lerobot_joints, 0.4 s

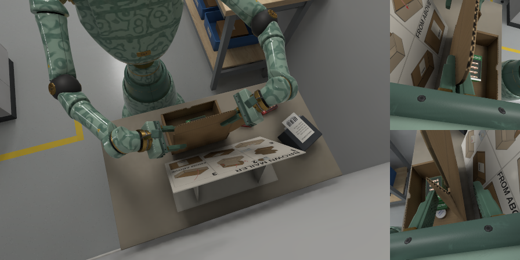R joints 61 12 -44 64 -111 84 -86, 572 30 179, 0 86 -51, 100 1 1, 56. L joints 73 40 -58 68 -95 95 -98, 573 186 214, 1 -76 -65, -100 -1 -1, 2. Torso joints 378. Base. Camera 833 -51 946, -33 17 -93, 31 95 6
{"right_j1.pos": 60.9, "right_j2.pos": 11.9, "right_j3.pos": -43.8, "right_j4.pos": 64.2, "right_j5.pos": -111.1, "right_j6.pos": 83.7, "right_j7.pos": -86.1, "right_grip.pos": 51, "left_j1.pos": 73.1, "left_j2.pos": 40.1, "left_j3.pos": -58.2, "left_j4.pos": 68.2, "left_j5.pos": -95.3, "left_j6.pos": 95.1, "left_j7.pos": -97.6, "left_grip.pos": 2, "t1.pos": 377.8, "forward.pos": 0.0, "left.pos": 0.0, "turn_left.pos": 0.0}

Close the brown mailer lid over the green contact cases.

{"right_j1.pos": 60.8, "right_j2.pos": 11.8, "right_j3.pos": -43.7, "right_j4.pos": 64.0, "right_j5.pos": -111.0, "right_j6.pos": 83.5, "right_j7.pos": -86.0, "right_grip.pos": 19, "left_j1.pos": 73.0, "left_j2.pos": 40.1, "left_j3.pos": -58.0, "left_j4.pos": 68.4, "left_j5.pos": -95.1, "left_j6.pos": 95.0, "left_j7.pos": -97.5, "left_grip.pos": 0, "t1.pos": 377.8, "forward.pos": 0.0, "left.pos": 0.0, "turn_left.pos": 0.0}
